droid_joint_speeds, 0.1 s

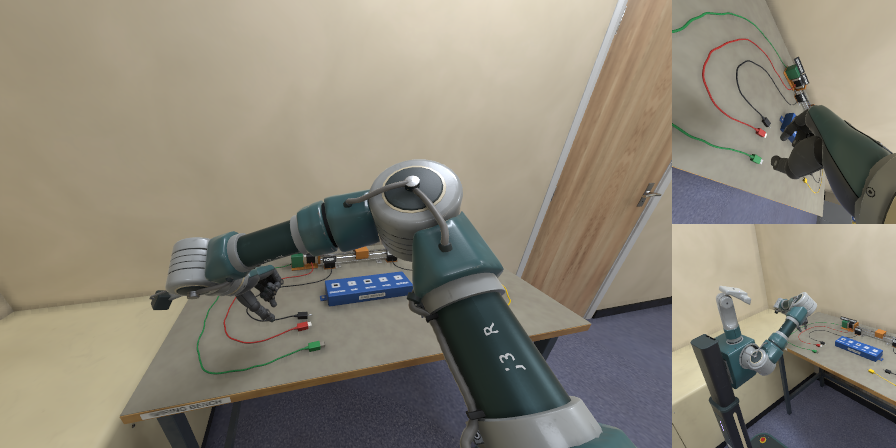R joints 121 8 -117 91 -97 90 -102, 562 -3 148, -11 -44 -89, 98 -17 -3, 15, tips 15 26 125, 16 68 125, 6 44 74, -10 40 66, -21 39 59. Torso joints 614. Base. Head -17 23. Camera 143 -28 522, 88 -27 -39, -29 -96 0

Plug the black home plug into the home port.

[-0.46, 0.03, -0.03, -0.61, -0.47, 0.07, -0.47, 0.83, 0.000, 0.000, 0.000, 0.000, 0.000, 0.000, 0.000, 0.000, 0.000, 0.000, 0.000, 0.000, 0.000, 0.000, 0.000, -0.006, 0.000, 0.000, 0.00, 0.00, 0.00]
